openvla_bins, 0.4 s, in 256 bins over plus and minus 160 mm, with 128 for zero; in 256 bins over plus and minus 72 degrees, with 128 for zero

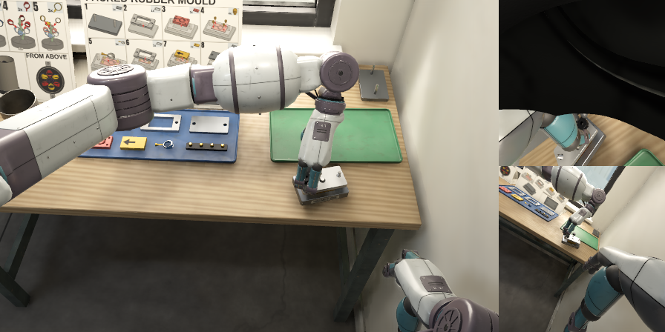R 247 241 750, -1 61 80, 10 -79 60, 119, tips 21 -14 152, 30 130 154, 6 130 155. L 134 22 1051, -3 60 80, 18 -79 59, 27, tips 22 -35 152, 34 -81 154, 8 -82 154. Base. Camera 916, 1 -61 -79

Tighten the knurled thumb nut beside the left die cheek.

128 128 128 128 128 128 255 128 128 128 128 128 128 128 128 128 127 128 128 129 87 73 62 128 128 128 128 127 128 129 128 128 128 128 128
